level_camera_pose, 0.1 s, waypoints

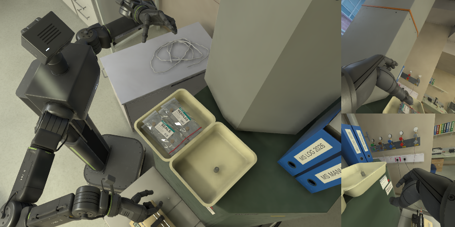R -48 791 116, 63 60 49, 67 -9 -74, 18, tips 13 18 104, 13 61 106, 6 37 62, -8 33 55, -18 33 50. L -41 569 579, 13 10 -99, -90 43 -7, 81, tips 13 10 103, 18 -89 104, 3 -89 105, -11 -90 102, -24 -88 86. Camera 2224, 0 89 46, 100 0 0
R488698279563560549567491426018t500500500i500500500m500500500r500500500l500500500 L490642395513510401410543493081t500500500i500500500m500500500r500500500l500500500

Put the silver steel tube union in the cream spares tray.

R484715280560560553573485434019r500500499 L490642395513510401410543492081
